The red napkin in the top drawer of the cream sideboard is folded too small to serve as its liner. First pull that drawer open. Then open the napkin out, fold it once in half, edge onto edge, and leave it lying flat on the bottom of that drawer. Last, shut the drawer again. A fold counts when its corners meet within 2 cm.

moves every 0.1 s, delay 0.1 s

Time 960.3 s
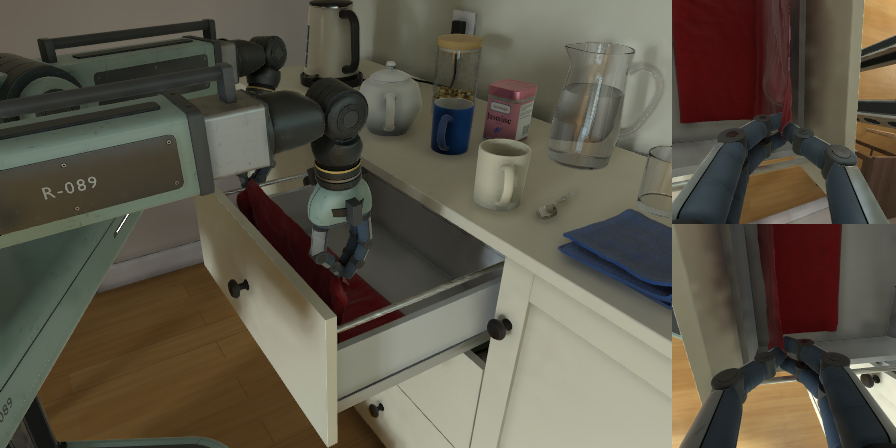C530 R503613410504599513586490550000t500493646i512504648m488502647e479553389 L457614487484591463416467456000t500507646i512496648m488496648e451557490

R525511510502501494500 L523510508508500496500
R530514512502500492500 L527513510510500494500
R532518515501500491500 L530516513511499492500
R532520516501500490500 L531518514512499490500
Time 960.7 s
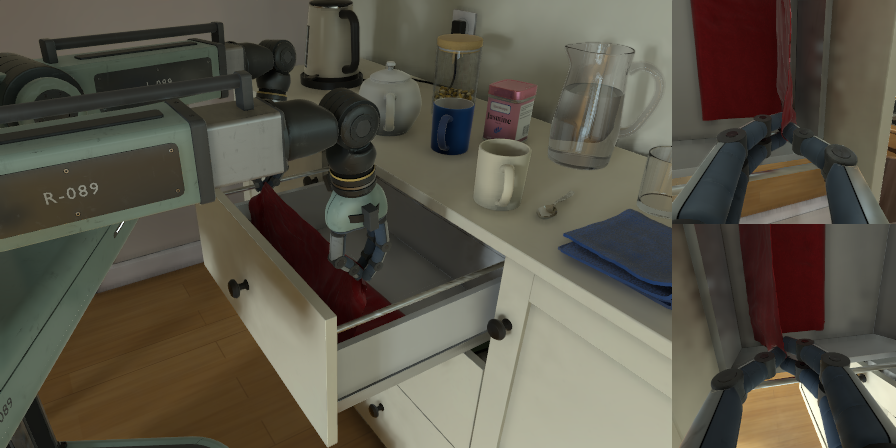C530 R511617414511598514585483549000t500493646i512504648m488502647e483556392 L465618490489595472415476453000t500507646i512496648m488496648e455559489

R531522517500501490500 L530520515512499489500
R529524517499501492500 L527522515512499489500
R525523515499501494500 L524522513512499491500
R521521513 L520519511511499493500
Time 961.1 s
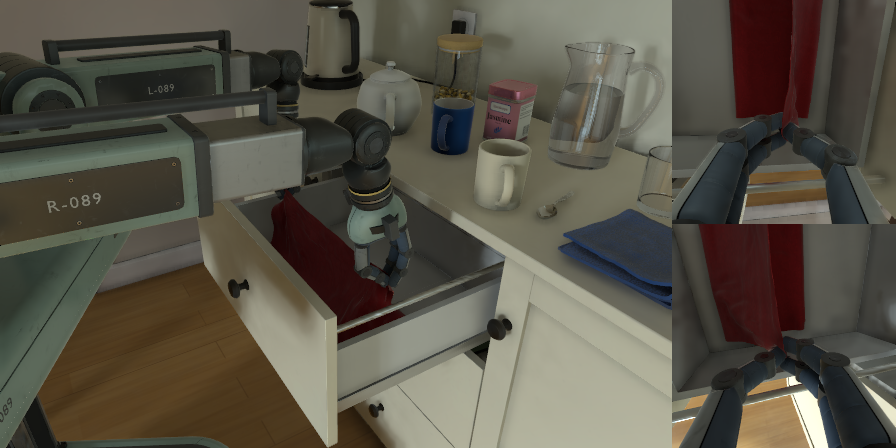C530 R521624419520597513584476549000t500493646i512504648m488502647e488563397 L475625495500599484414492450000t500507646i512496648m488496648e457563487

R515515509500500498500 L515515508509500496500
R511511506 L510510505506500497500
L506505503
L503502501502500499500
